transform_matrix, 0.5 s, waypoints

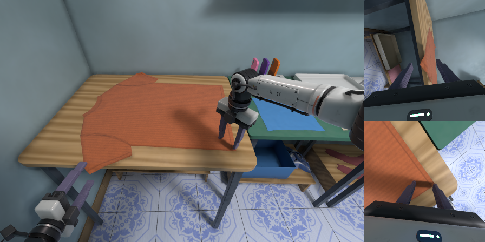R 603 -161 829, 0 0 -100, -72 -69 0, 58. L 449 343 805, 98 0 -20, 20 0 98, 80. Base. Head 2 42. Camera 154 3 1332, 74 3 -67, 4 -100 0
right matrix: 0.694 -0.720 -0.004 0.603 -0.720 -0.694 -0.001 -0.161 -0.002 0.004 -1.000 0.829; gripper: 0.058
left matrix: -0.004 0.201 0.980 0.449 1.000 0.004 0.003 0.343 -0.004 0.980 -0.201 0.805; gripper: 0.080
base: 0.000 0.000 0.000
head: 0.039 0.735

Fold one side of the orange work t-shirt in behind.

right matrix: 0.688 -0.726 -0.004 0.606 -0.726 -0.688 -0.001 -0.161 -0.002 0.004 -1.000 0.819
left matrix: -0.004 0.202 0.979 0.476 1.000 0.004 0.003 0.343 -0.003 0.979 -0.203 0.803
